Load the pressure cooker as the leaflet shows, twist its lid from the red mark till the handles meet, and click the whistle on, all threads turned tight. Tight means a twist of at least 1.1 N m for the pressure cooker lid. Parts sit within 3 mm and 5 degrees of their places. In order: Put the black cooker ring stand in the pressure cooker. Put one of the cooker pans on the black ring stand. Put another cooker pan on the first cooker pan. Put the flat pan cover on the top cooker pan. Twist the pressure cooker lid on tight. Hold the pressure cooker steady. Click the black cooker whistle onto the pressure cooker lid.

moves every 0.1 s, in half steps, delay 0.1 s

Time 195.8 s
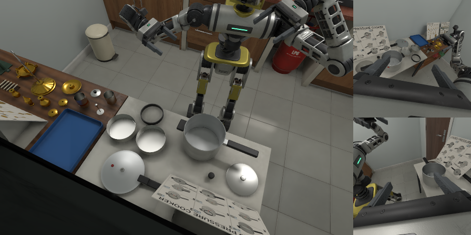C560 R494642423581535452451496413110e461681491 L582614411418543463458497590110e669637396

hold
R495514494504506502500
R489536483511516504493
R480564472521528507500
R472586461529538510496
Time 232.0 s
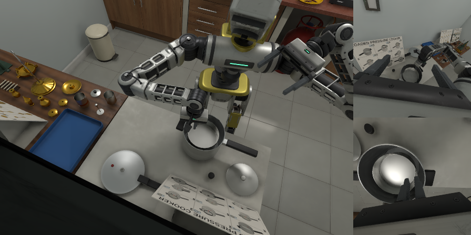C560 R520697352500600500401500513014e455654380 L575614352420543459453497588110e662637342

R458490464492470496500 L504568463511488488500
R447502453491464495505 L504586453516486485494
R439512446491462495500e476492540 L507596448518484483500
R437516443491462495505 L507596448516482485493
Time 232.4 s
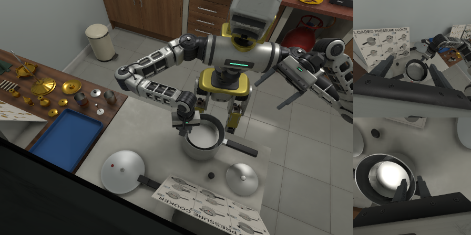C560 R511695344504600494401504489029e451653386 L575629344428554457445493583094e665644343

R437518443491462495500 L507596448515482483500
R434520443491462495505 L507596451516482482494
R433522441491462495500 L507596451518482483500
R433522441491464495505 L507596451516484485493
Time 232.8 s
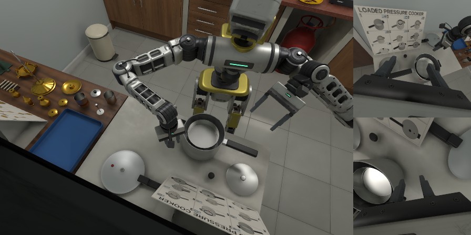C560 R497700332510599490408506462039e447653393 L577650333441568456434491574081e667653345

R434524443489462496500 L508596450516484485500
R434524443489462496505 L510596451518482483494
R434526443488462494500 L508594453518482483500
R435528444489462493504 L507594454515482483493
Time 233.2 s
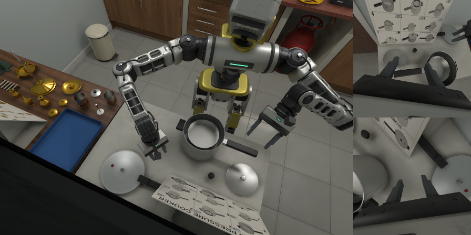C560 R484704321517598487419506441049e447655394 L578668323453578458425491566068e667661347

R436528446491462495500 L507596454515484483500
R440530448489462496504 L507596454516484485494
R443534451489462496500 L508596455516482485500
R448536454489464496500 L508594458516482485495
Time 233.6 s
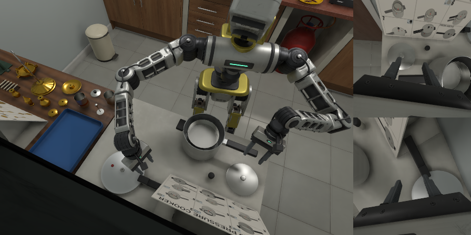C560 R469711308526596486442504419057e450658389 L580692312470588464416494553055e663668346

R463540466492468496500 L508594458518482483500
R478538479493474498500 L507592461516484485500
R490524490494484499500 L506576472513486487500
L503556485508490491500
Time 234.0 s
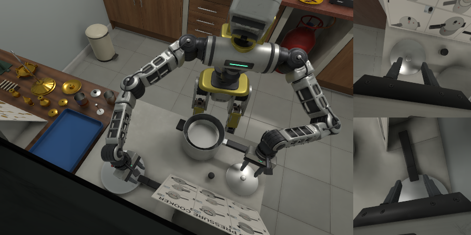C560 R462718302531594487459501409057e456661381 L581709304484594472410497543050e656673345

L501530494503494495500
R500500500 L502510499500498497497
L502498499500500500497
hold
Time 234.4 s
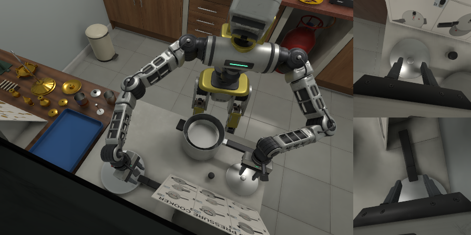C560 R462719302532594486462500408057e456661380 L582717302490596475408500539047e653676344

L500498500
hold
hold
L500516500
L501534502
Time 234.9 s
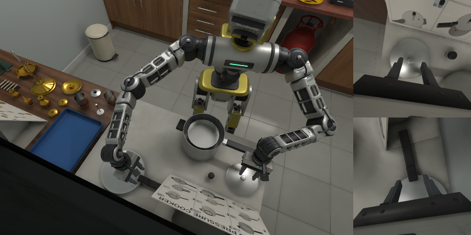C560 R462719302532594486462500408057e456661380 L582717302489596475408500539047e653675344

L501546502
L502550503
L501546502
L501538502
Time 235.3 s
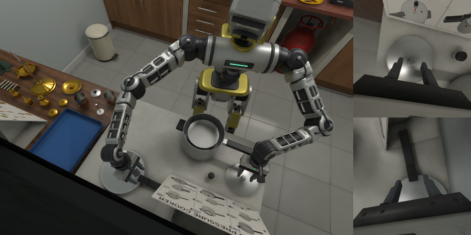C560 R462719302532594486462500408057e456661380 L582727303489596475408500539047e653679346

L500530500
L500526500
L500516500
hold
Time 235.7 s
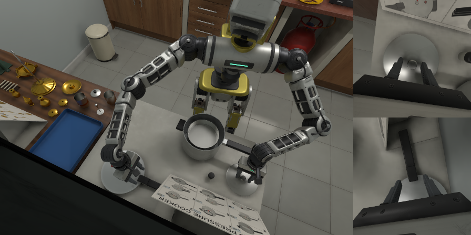C560 R462719302531594486461500408057e456661380 L582733303489596475408500539047e653681348

hold
L500498500500500500460
L500500500500500500460
L500500500500500500471
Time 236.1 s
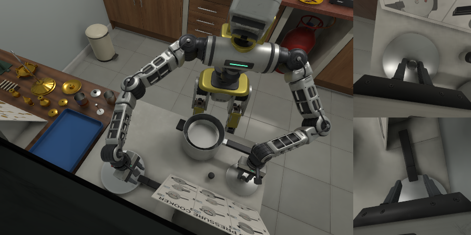C560 R462719302531594486461500408057e456661380 L582733303489596475408500539023e653682348

hold
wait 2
L497484487500502500500
L494462474500506500500
L491432466500510500500
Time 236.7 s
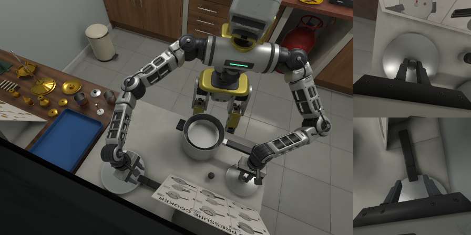C560 R462719302531594486461500408057e456661380 L582731301489596475408500540023e653681347

L492412471500512500500
L494398479498512501500
L492396496500512500500
L479404519500512500500
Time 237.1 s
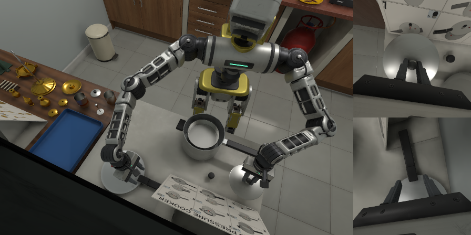C560 R462719302531594486461500408057e456661380 L580712296487596476412500547023e651674342

L464416542500514500500
L449436558500514500500
L442450569500514500500
L437464576500514500500
